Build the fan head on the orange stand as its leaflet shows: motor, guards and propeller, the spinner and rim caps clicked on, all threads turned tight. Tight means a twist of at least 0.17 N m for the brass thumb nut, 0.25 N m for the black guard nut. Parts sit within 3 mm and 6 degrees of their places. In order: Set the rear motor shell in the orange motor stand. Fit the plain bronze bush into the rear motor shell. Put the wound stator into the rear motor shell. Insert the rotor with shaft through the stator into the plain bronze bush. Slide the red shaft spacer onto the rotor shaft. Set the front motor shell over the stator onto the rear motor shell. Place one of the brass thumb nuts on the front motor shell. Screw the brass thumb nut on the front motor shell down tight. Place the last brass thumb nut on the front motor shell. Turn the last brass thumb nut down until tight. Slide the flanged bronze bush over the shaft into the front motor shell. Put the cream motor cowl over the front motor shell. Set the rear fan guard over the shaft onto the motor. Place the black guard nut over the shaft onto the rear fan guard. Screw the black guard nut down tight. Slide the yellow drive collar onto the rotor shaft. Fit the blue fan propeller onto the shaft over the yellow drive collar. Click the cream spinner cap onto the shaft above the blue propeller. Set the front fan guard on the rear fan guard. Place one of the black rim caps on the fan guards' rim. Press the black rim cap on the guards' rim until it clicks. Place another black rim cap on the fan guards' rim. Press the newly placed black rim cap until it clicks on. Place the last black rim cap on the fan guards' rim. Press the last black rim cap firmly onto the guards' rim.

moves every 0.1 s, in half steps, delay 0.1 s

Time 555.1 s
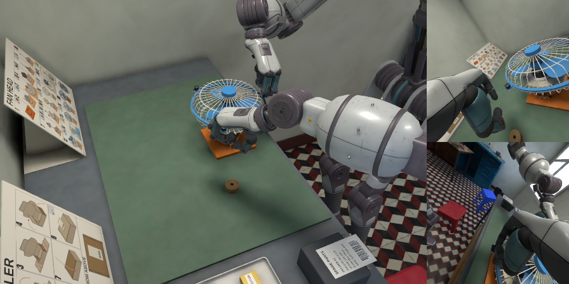C543 R534666494492600497529499404000t524548632i528564634m509554590e568660611 L505669435481598509589521459011t524464634i526420636m509446592e629608350

Rt501507497i501495498m500500496
Rm500500496
Rm500500496
R496510500t501506498i500495499m500500496
Rm500500496
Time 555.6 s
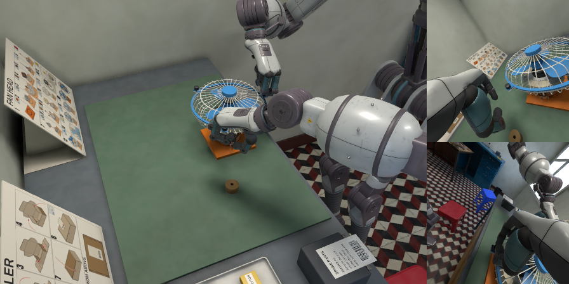C543 R534666494492600497529500404000t524549632i529563633m509555584e568660611 L505669435481598509589521459011t524464634i526420636m509446592e629609350

R496504500i500496499m500500496
R496496500t501505499m500501497
R496490500
R497488501i501497499
R500492500t501501499i500500499m500500502
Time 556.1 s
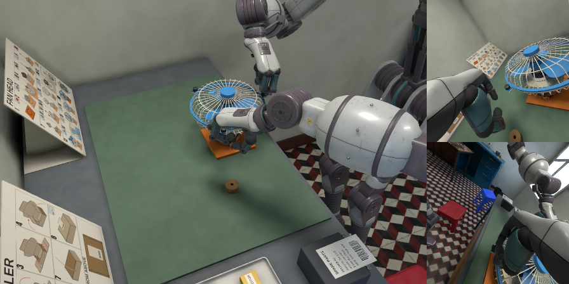C543 R534664494492600497529500404000t524548633i528564634m509555579e567660611 L505669435481598509589521459011t524464634i526420636m509446592e629609350

Rt500494500i498508500m500500507
Rt500490501i498514501m500499513
R500500500t500490501i498513501
hold
Rm500500502
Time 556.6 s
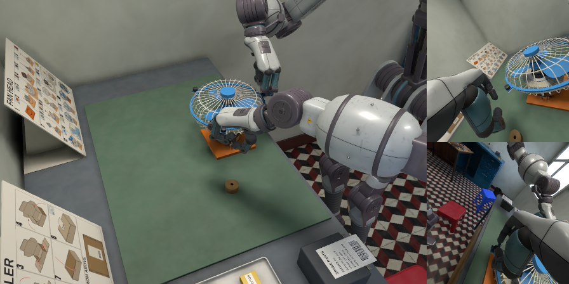C543 R534664494492600497529500404006t524539633i526577635m509554591e567660611 L505669435481598509589521459011t524464634i526420636m509446592e629608350

Ri500501500
hold
R500506500
R500514500
R501520503
R501518503
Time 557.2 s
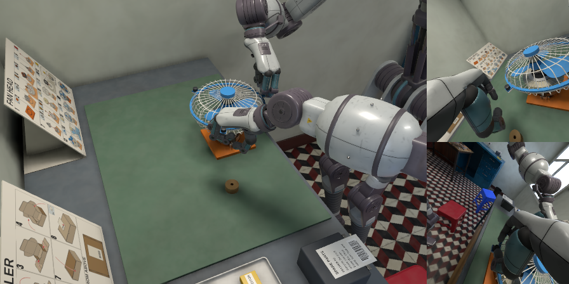C543 R534665494492600497529500404009t524537633i526579635m509554592e567660611 L505669435481598509589521459011t524464634i526420636m509446592e629608350

R500512500
hold
hold
R500500500t500502500i500499500
Rt500506500i500495500
hold
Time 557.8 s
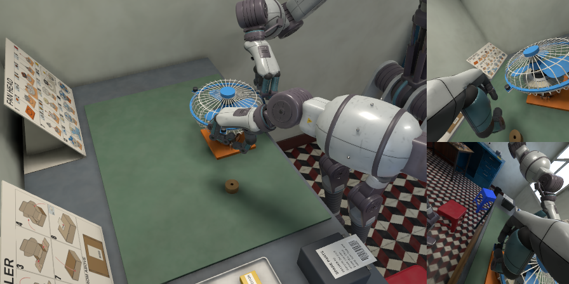C543 R534667494492600497529500404008t524538633i526578635m509554592e569660612 L505669435481598509589521459011t524464634i526420636m509446592e629608350

Rt500499500i501495500
Ri500495500
Rt500500499i500499500
Rt500504498i500499498m500500498
Rt501506498i501498498m500499496
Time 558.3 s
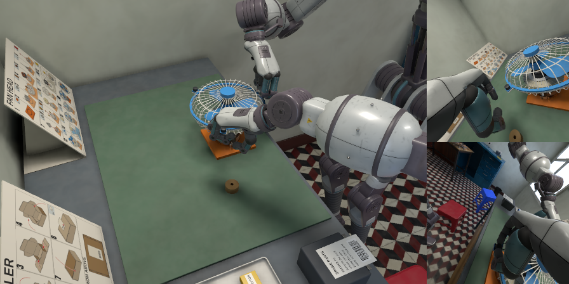C543 R534667494492600497529500404004t524539633i527573636m509554592e569660612 L505669435481598509589521459011t524464634i526420636m509446592e629608350

hold
R500494500t501505499i501496499m500500496
R500486500m500500496
Rm500500496
R500494500m500500496
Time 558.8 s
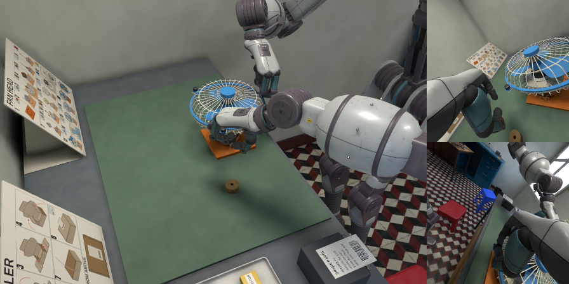C543 R534666494492600497529500404000t525542633i527572635m509554586e568660612 L505669435481598509589521459011t524464634i526420636m509446592e629609350

Rt500504499i500496499m500500496
Rt500502499i500498499
Rm500501499
R500498500m500501501
R500494500m500501502
Rm500500502
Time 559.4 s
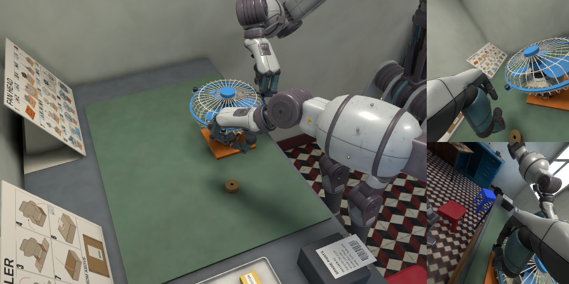C543 R534665494492600497529500404000t524543633i527572635m509555582e568660611 L505669435481598509589521459011t524464634i526420636m509446592e629609350

Ri500497499
R502496501t500503499m500500499
Rt500503498m500501498
hold
Rt500501499i500499499m500500501
Rt500499500i500501500
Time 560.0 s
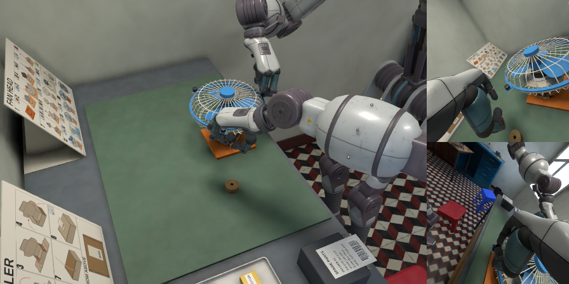C543 R534665494492600497529500404001t524542634i527572635m509555583e567659611 L505669435481598509589521459011t524464634i526420636m509446592e629608350

hold
Rt500499500i500502500
Rt500498499
Rt500496499i499503500
Rt500492499i499507500m500499503
Rt500495500m500499506
Rt500498500m500500507
Rt500501500m500500505
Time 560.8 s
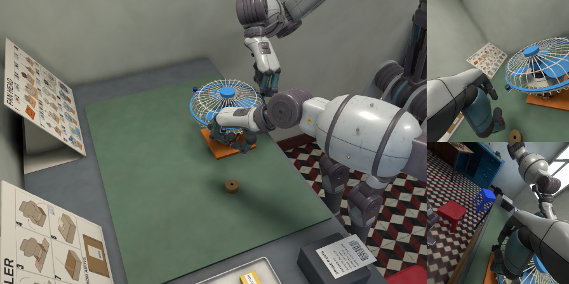C543 R534665494492600497529500404011t524535633i526579635m509554587e567659611 L505669435481598509589521459011t524464634i526420636m509446592e629608350

Rm500500503
Rm500500502
hold
hold
R500506500
R500512500
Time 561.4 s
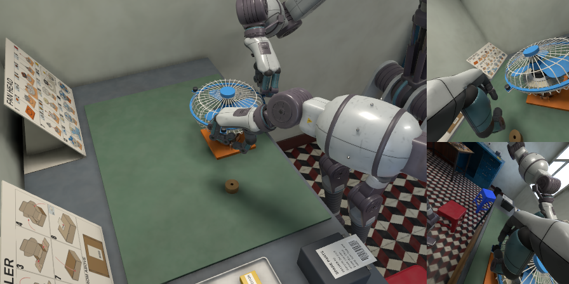C543 R534665494492600497529500404011t524536633i526580635m509554592e567659611 L505669435481598509589521459011t524464634i526420636m509446592e629609350

R499514502
R499512502e509506500
Re508506498
hold
hold
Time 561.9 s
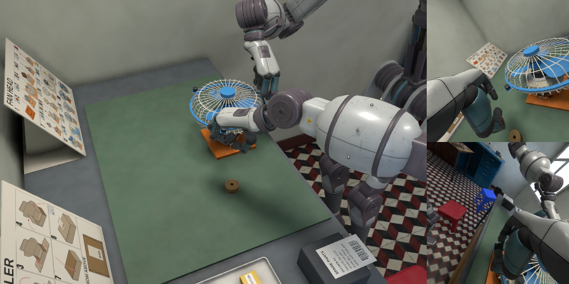C543 R534667494492600497529500404011t524536633i526580635m509554593e569660612 L505669435481598509589521459011t524464634i526420636m509446592e629609350

Rt500501500i500498500
Rt500504500i500495500
R500500500t500504500
Ri501495500
Rt500503500i501495500
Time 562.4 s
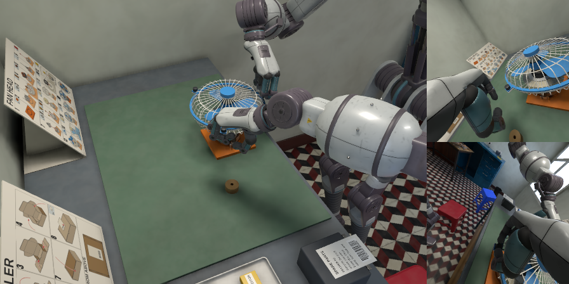C543 R534667494492600497529500404005t524539633i526576635m509554592e569660612 L505669435481598509589521459011t524464634i526420636m509446592e629609350

Rt500498500i500495500
Rt500499499i500499499
Rt500501498i500498498m500500499
Rt501505498i501497497m500499496
Ri501496498
Rt501505499i501495499m500500496
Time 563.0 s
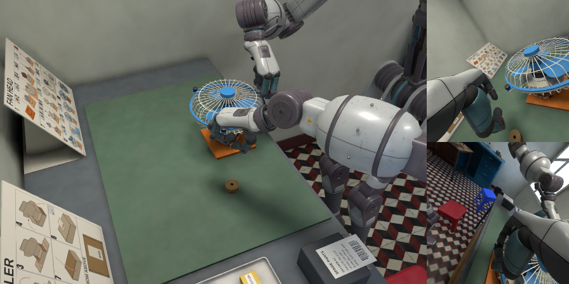C543 R534667494492600497529500404003t524539632i527572635m509554591e569660612 L505669435481598509589521459011t524464634i526420636m509446592e629609350

R501500498m500500496
R502500496m500500496
R502500496m500500496
R503500495m500500496
hold
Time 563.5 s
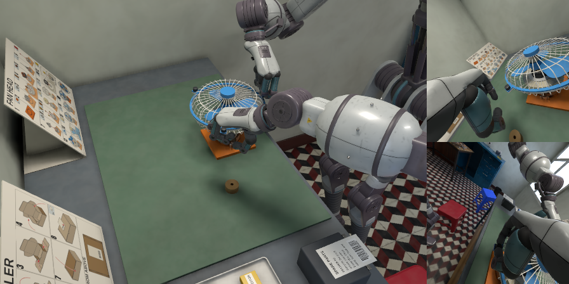C543 R534667494492600497529500404002t524540633i527571635m509554585e569660611 L505669435481598509589521459011t524464634i526420636m509446592e629608350

Rt500504499i500497499m500500498
Rt500501500i500499500m500500501
Rt500499500i500501500m500500502
hold
Ri500501500
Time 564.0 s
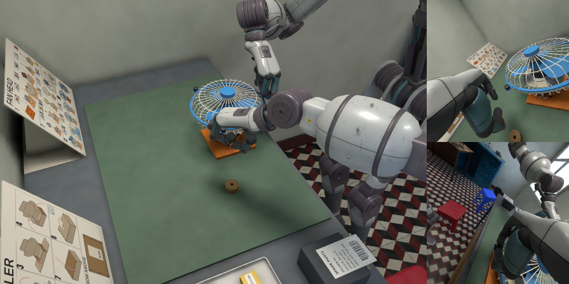C543 R534667493492600497529500404004t524538633i527572636m509554583e569661611 L505669435481598509589521459011t524464634i526420636m509446592e629608350

Rt500499500i500501500
Rt500497500i500503500
Rt500494501i499507500m500500503
Rt500495500m500500506
Rt500499500m500500507
Rt500502500m500501505
Rt500503500m500501503
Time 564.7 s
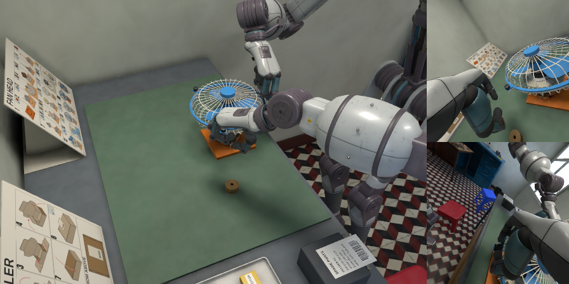C543 R534667493492600497529500404013t524533633i526579636m509553589e569661611 L505669435481598509589521459011t524464634i526420636m509446592e629609350

hold
Rm500500501
hold
R500498500 L500498500
R500486500 L500486500
R498468499t500499500i499502500 L501472498t501501500i500498500
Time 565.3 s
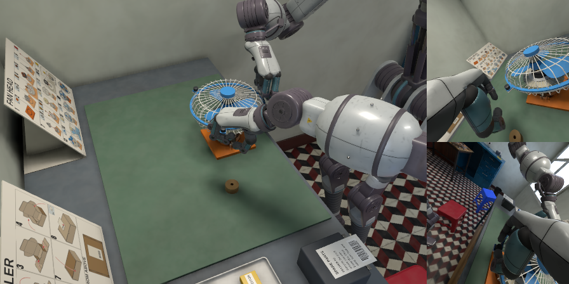C543 R534667493492600497529500404010t524536633i526580636m509554592e569661611 L505668435481598509589521459011t524464634i526420636m509446592e629608350

R495446497t500495500i499506500 L500454487t500504500i499495500
R491430495t500492500i499509499 L502450474t500509502i499492500
R480416487t500490501i499509499e436484459 L503458456t500509500i499491499
R469414477t500494500e427482445 L504478446
R462422473e426480443 L502496449i500497500
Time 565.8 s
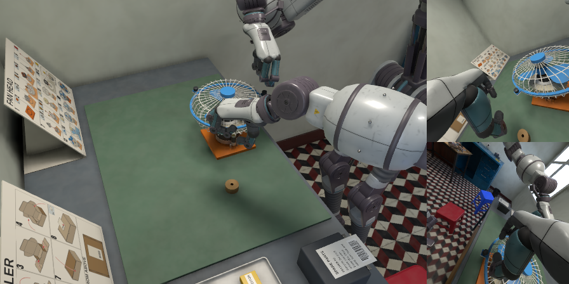C543 R532651492492600497529499404024t524527634i525589635m509554592e559658606 L506658429481598508589521460024t524473634i525411635m509446592e631603347

R464432474e434476449 L501506464
R472454480e453482461 L502510483
R478470486e469486472
R488488493e487494486
hold
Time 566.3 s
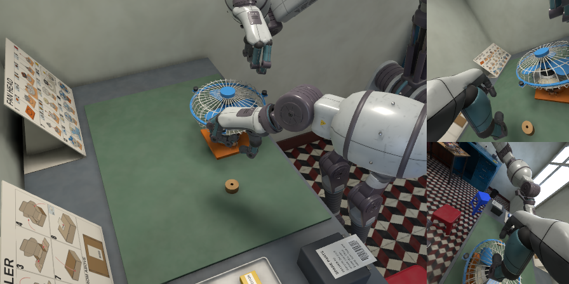C543 R524637486492600497529500404026t524526633i525591635m509554592e545653594 L506659423481598509589521460026t524474634i525409635m509446592e635600345

hold
hold
R491500504500506500500t500502500i500499500
R479504509501514498500t500505500i500495500
R465510515502524496500
R454516518502530496500t500504500i500495500
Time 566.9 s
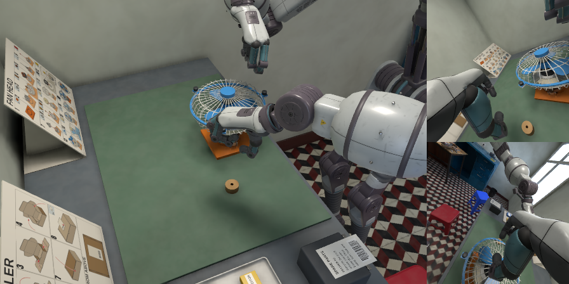C543 R522638487493600498524500403024t524528633i525589635m509554592e545653595 L506659423481598509589521460026t524474634i525409635m509446592e635600345

R447522519501536494500i500495501
R442526519499538493500
R441528521498540495500t500502500i501495500
R440528523500540496500t500502500i501494500e524512510
R442530524500540496500t500503500i501494500e523514508
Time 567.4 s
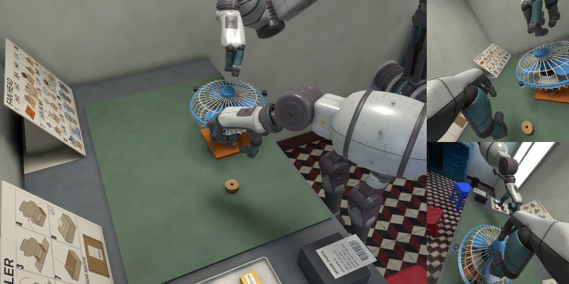C543 R509643491498600500494500400015t524532633i526582636m509554592e549654599 L506659423481598509589521460026t524474634i525409635m509446592e635600345

R440530523499540497500t500503500i500495500e521514507
R440532523497540496500t500503500i501495500e521514507
R440530523497540496500t500504500i501495500e520514501
R442532524497540496500t500504500i501495500
R443534522497540496500t500504500i500495500
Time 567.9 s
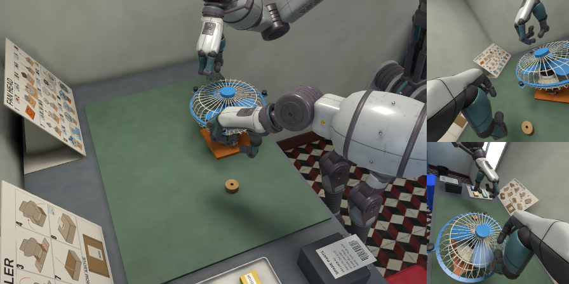C543 R494651497504600498459500409006t524537634i527573636m509554592e554657601 L506659423481598509589521460026t524474634i525409635m509446592e635600345

R446534521497536496500t500504500i500495500 L500500500
R451534519499534497500t500505500i500495500
R460528515498526499500t500505500
R472522510497518501500t500505500
R486512504499510502500t500505500
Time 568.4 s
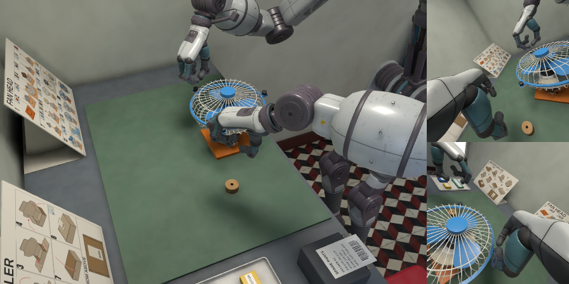C543 R481659502507600495434501425000t524543634i528566636m509554592e558660600 L506659423481598509589521460026t524474634i525409635m509446592e635600345

Rt500505500
R500500500t500505499
Rt500502499i500498499
R502502501t501502498i501497498m500500498
R502510501m500500496
